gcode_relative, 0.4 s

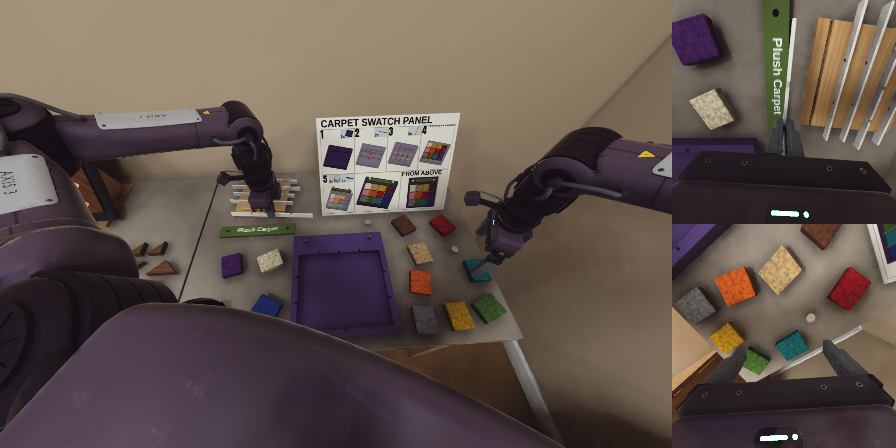R 500 -201 944, 0 0 -100, 100 -4 0, 110. L 439 366 897, 0 2 -100, 93 36 1, 3. Base. Head 22 55. Camera 123 28 1431, 54 21 -82, 37 -93 0

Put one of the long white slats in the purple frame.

T2 G91 G1 X-29.2 Y-83.8 Z6.9 A0.8 B0.1 C1.5 S0.0
